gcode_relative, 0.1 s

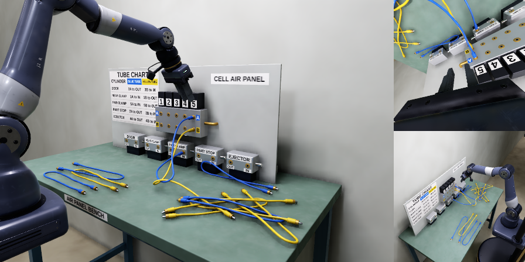R 639 -72 304, 47 -10 -88, 20 98 0, 28. Base. Camera -146 -756 390, 76 62 -20, 63 -77 -1

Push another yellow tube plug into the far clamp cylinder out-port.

G91 G1 X-9.4 Y-17.2 Z-8.5 A0.3 B0.1 C-6.0 S27.8
